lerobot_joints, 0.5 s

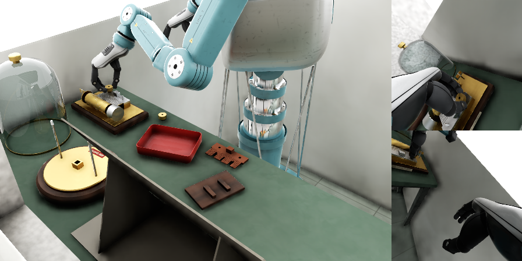R joints -2 13 -43 134 -22 -91 39, 322 -89 95, 0 0 -100, 100 0 0, 55, tips 15 12 124, 21 82 126, 4 82 125. L joints 27 21 -42 106 -8 -101 79, 471 197 70, 0 0 -100, -75 -66 0, 17, tips 16 -30 124, 24 -61 125, 6 -62 125. Torso joints 309. Base. Camera -24 1140 617, 19 -80 -57, -98 -22 -1
{"right_j1.pos": -2.1, "right_j2.pos": 12.6, "right_j3.pos": -42.7, "right_j4.pos": 134.3, "right_j5.pos": -22.2, "right_j6.pos": -91.1, "right_j7.pos": 38.8, "right_grip.pos": 57, "right_thumb_x.pos": 15.2, "right_thumb_y.pos": 12.1, "right_thumb_z.pos": 124.2, "right_index_x.pos": 21.1, "right_index_y.pos": 81.8, "right_index_z.pos": 125.6, "right_middle_x.pos": 4.2, "right_middle_y.pos": 82.0, "right_middle_z.pos": 125.4, "left_j1.pos": 27.1, "left_j2.pos": 20.7, "left_j3.pos": -42.1, "left_j4.pos": 105.8, "left_j5.pos": -8.4, "left_j6.pos": -101.3, "left_j7.pos": 78.9, "left_grip.pos": 17, "left_thumb_x.pos": 15.6, "left_thumb_y.pos": -29.5, "left_thumb_z.pos": 124.2, "left_index_x.pos": 23.6, "left_index_y.pos": -61.0, "left_index_z.pos": 124.8, "left_middle_x.pos": 6.5, "left_middle_y.pos": -61.6, "left_middle_z.pos": 124.9, "t1.pos": 309.2, "forward.pos": 0.0, "left.pos": 0.0, "turn_left.pos": 0.0}

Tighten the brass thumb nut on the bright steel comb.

{"right_j1.pos": -2.1, "right_j2.pos": 12.6, "right_j3.pos": -42.7, "right_j4.pos": 134.3, "right_j5.pos": -22.2, "right_j6.pos": -91.0, "right_j7.pos": 38.8, "right_grip.pos": 58, "right_thumb_x.pos": 15.3, "right_thumb_y.pos": 11.4, "right_thumb_z.pos": 124.4, "right_index_x.pos": 21.1, "right_index_y.pos": 82.6, "right_index_z.pos": 125.7, "right_middle_x.pos": 4.2, "right_middle_y.pos": 82.2, "right_middle_z.pos": 125.4, "left_j1.pos": 30.6, "left_j2.pos": 44.4, "left_j3.pos": -47.7, "left_j4.pos": 110.5, "left_j5.pos": 27.0, "left_j6.pos": -60.4, "left_j7.pos": 33.9, "left_grip.pos": 1, "left_thumb_x.pos": 16.7, "left_thumb_y.pos": -47.7, "left_thumb_z.pos": 118.2, "left_index_x.pos": 22.6, "left_index_y.pos": -53.5, "left_index_z.pos": 122.3, "left_middle_x.pos": 5.5, "left_middle_y.pos": -53.1, "left_middle_z.pos": 121.4, "t1.pos": 309.6, "forward.pos": 0.0, "left.pos": 0.0, "turn_left.pos": 0.0}
